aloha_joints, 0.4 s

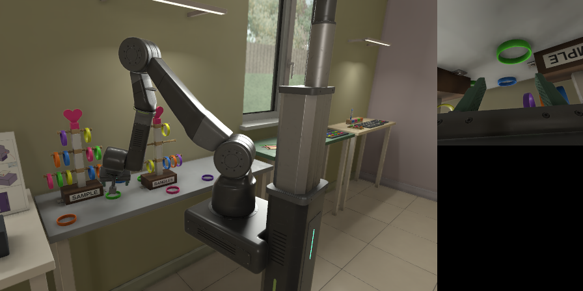R joints -27 54 111 -113 37 -14, 568 149 64, 64 -30 -71, 48 87 7, 77. Torso joints 451. Base. Camera -419 636 522, 63 -73 -27, -75 -66 3
[-0.474, 0.935, 1.939, -1.970, 0.651, -0.252, 0.70, 0.451, 0.000, 0.000, 0.000]

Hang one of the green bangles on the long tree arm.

[-0.475, 0.945, 1.915, -1.962, 0.588, -0.397, 0.70, 0.451, 0.000, 0.000, 0.000]
